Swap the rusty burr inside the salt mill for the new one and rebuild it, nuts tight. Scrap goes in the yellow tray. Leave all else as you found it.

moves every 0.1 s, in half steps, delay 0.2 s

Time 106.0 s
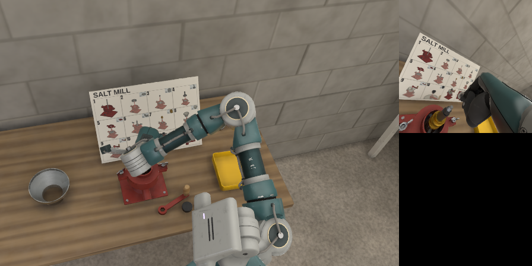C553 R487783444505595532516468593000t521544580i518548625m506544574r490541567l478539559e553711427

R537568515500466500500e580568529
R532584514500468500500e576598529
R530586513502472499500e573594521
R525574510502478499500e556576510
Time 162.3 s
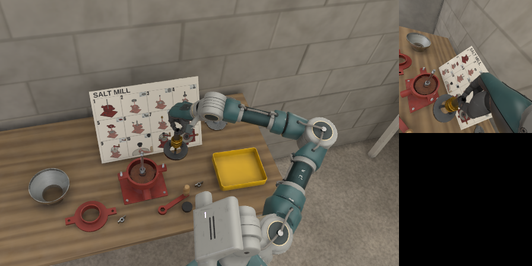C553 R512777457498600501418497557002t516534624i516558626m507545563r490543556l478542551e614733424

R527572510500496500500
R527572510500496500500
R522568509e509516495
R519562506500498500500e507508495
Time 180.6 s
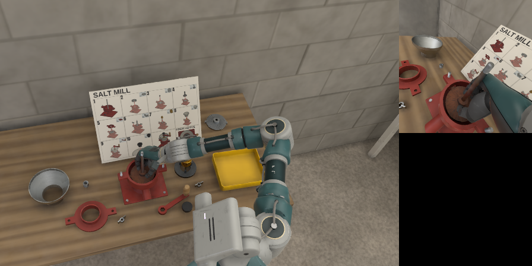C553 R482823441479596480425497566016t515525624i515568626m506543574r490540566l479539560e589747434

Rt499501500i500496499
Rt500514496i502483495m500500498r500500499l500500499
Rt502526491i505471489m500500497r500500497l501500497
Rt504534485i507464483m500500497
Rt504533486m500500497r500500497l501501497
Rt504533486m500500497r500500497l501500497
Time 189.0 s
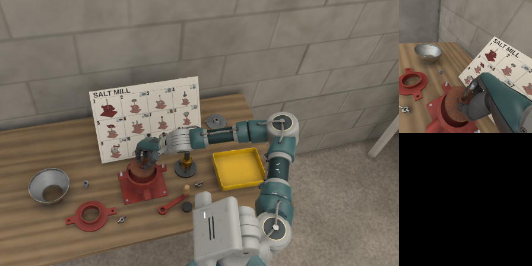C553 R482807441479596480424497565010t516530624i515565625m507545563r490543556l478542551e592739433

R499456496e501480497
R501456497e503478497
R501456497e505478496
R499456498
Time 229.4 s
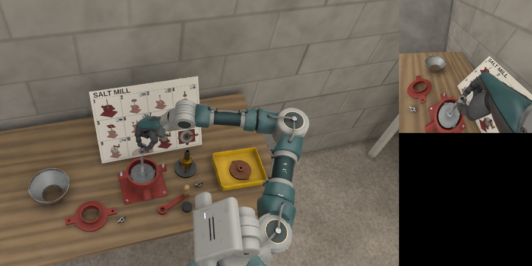C553 R483783443483596477416498554008t517529624i516559625m507545563r490543556l478542551e595733432

hold
hold
Rt500512497
hold
hold
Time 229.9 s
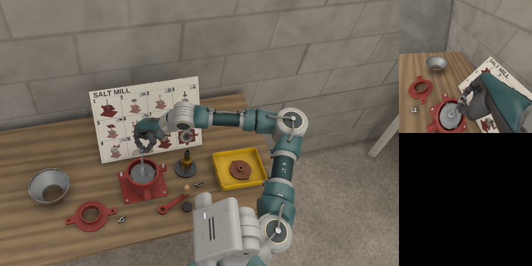C553 R482783442483596477416498554008t517529624i516559625m507545563r490543556l478542551e594733432

R499506496
R499514498
R499516498
R501514497
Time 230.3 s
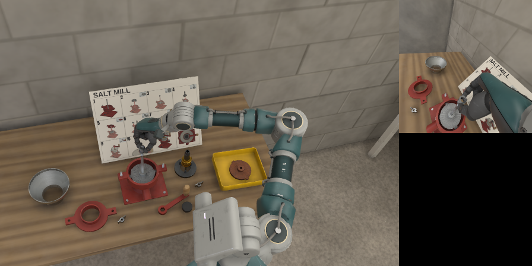C553 R482784442483596477416498554008t516529624i516559625m507545563r490543556l478542551e594733432

R501512496
R501510496
hold
hold
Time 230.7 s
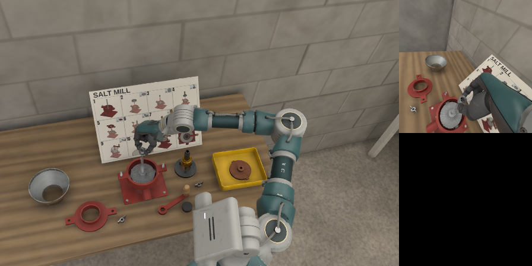C553 R482788442483596477416498554008t516529624i516559625m507545563r490543556l478542551e594735432

hold
R499518498
R499540498e494508502
R499556498
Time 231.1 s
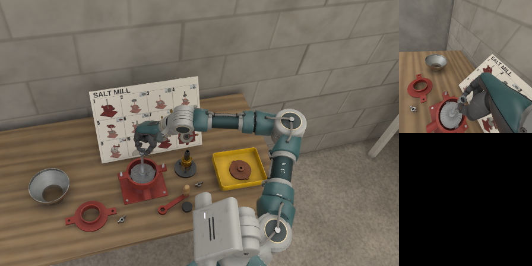C553 R482789442483596478416497554008t516529624i516559625m507545563r490543556l478542551e594735432

R499558498
R501562496
R501562497t500512497
R499562498
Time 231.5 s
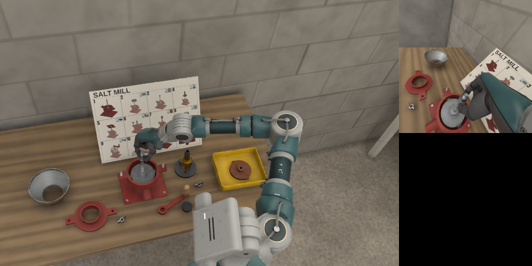C553 R482801442483596477416498554008t516529624i516559625m507545563r490543556l478542551e593739433

R499560498
R501554496
R501544496e491512503
R499532496e492508501
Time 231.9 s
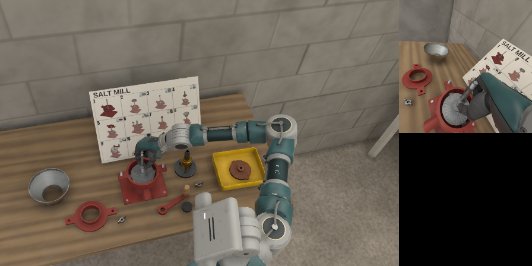C553 R482812442483596477416498554008t515529624i516559625m507545563r490543556l478542551e591743434

R499520498
hold
hold
R499500498
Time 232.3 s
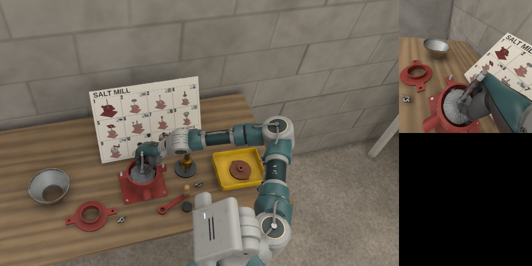C553 R482819442482596477416498554008t515529624i516560625m507545563r490543556l478542551e590746434

hold
Rt500509498i501491498
Rt500503499i500497499
Rt500499500i500501500
Rt500499500
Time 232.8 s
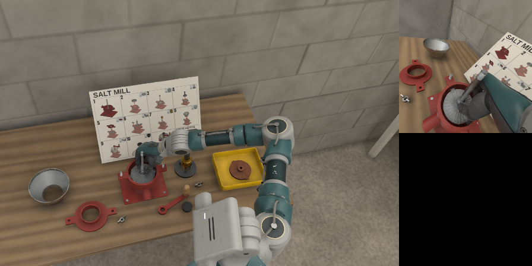C553 R482819442482596477416497554008t515529624i516560626m507545563r490543556l478542551e590746434

Rt500498500i500502500
Rt500498500i500502500
Rt500494500i499507500m500500502r500499501l500499501
Rt500493500i499510500r500499502
Rt500496500i500508500m500499507r500498506l501498505
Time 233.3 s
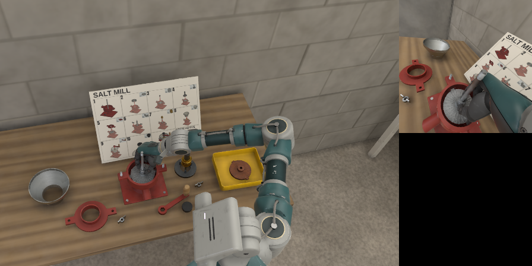C553 R482819442482596477416498554014t515525624i515564626m507545563r490543556l478542551e590746434

Rm500499504r500499504l501499504
Rm499500506l501498504
Rm499500506r500498503l501499503
R501496496t500501500i500499500r500498503
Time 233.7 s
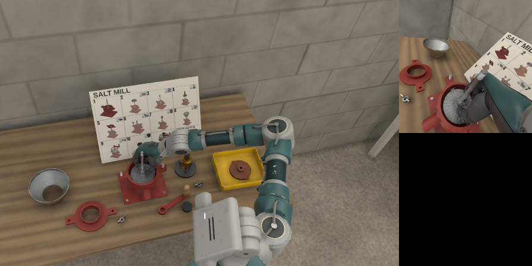C553 R482819442482596477416498554022t515521624i515572626m507544568r490541561l478540555e590746434

R501480496m500500502r500499503
R504464499502500499500m500500501l500500501
R527462510506498498500r500501501l500500501
R552468520509498495500r500501501l500500501
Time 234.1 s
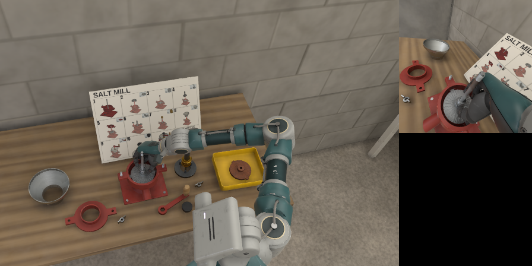C553 R482817442483596477416497554021t515522624i515572626m506544574r490539564l479539558e590746434

R573476532512500492500r500501501
R583480537516498490500e564486478
R587482537516498490500r500500501e563486474
R587482537516498490500
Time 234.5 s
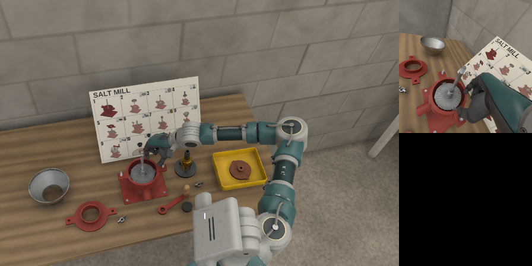C553 R494811448487598484416497554020t515522624i515571626m506543574r490540565l479539559e599743431

R585482538516498490500
R583482537516498490500
R573490532512500492500
R560498526510500492500
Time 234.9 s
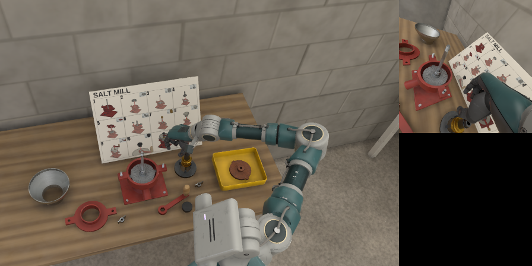C553 R512807457493600496415496552020t515522624i515571626m506543574r490540566l479539559e613741425

R534508513
R512516504e504500499
R499514498e496494501
hold
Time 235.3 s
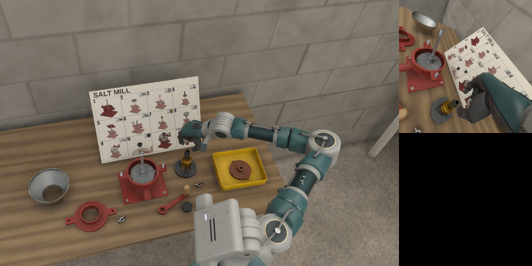C553 R523808463497600501414497551020t515522624i515571626m506543574r490540566l479539559e621742420

hold
hold
hold
R499500498
hold
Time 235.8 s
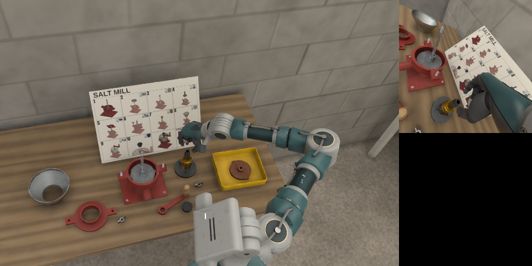C553 R523809463497600501414497551020t515522624i515571626m506543574r490540566l479539559e620742421

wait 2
R501512496502500499500
R501526496
R501530496
R501526497
R499520498
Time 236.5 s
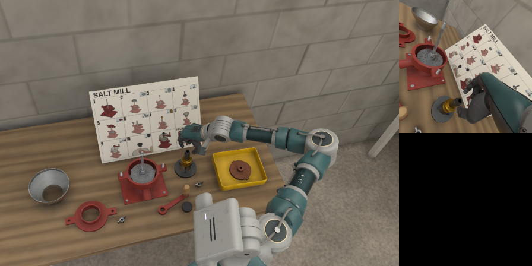C553 R523813463498600502414497551020t515522624i515571626m506543574r490540566l479539559e620742421

R499516498
R499508496
R501502496
hold
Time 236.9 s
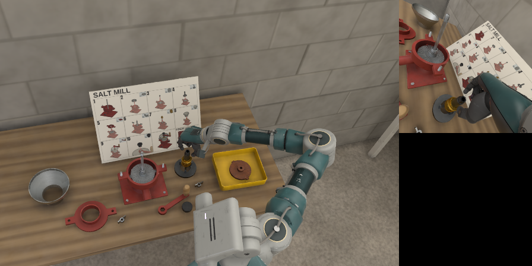C553 R523817463498600502414497551020t515522624i515571626m506543574r490540566l479539559e619743422

Rt500502500i499496500
Rt500505500i499494500
Ri500494500
Rt500504500i501493500
